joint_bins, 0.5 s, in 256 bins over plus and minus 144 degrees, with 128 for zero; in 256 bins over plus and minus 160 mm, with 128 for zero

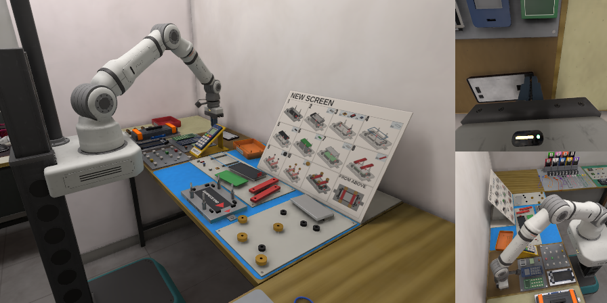R joints -22 56 80 0 44 18, 650 237 846, 0 0 -100, -7 100 1, 4. Torso joints 543. Base. Camera -90 -1068 1305, 49 79 -37, 84 -54 -3

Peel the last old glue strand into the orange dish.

130 123 130 128 131 127 1 128 128 128 128
